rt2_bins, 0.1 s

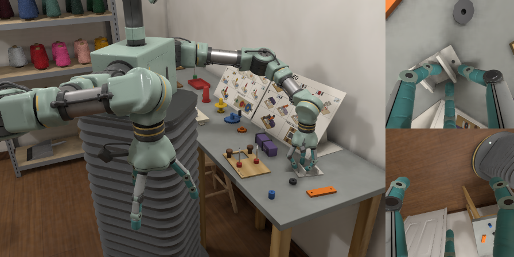R 327 -484 290, 0 0 -100, 0 100 0, 142, tips 0 -82 147, 71 41 147, -71 41 147. L 591 181 29, 0 0 -100, -87 -49 0, 34, tips 0 25 147, 22 -13 146, -21 -12 146. Base. Camera 623 -986 732, -34 83 -44, 93 37 -3

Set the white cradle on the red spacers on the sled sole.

0 128 128 128 128 128 128 0 128 128 128 128 128 128 128 128 128 128 128 128 128 128 128 194 128 128 128 128 128 128 128 128 128 128 128 128
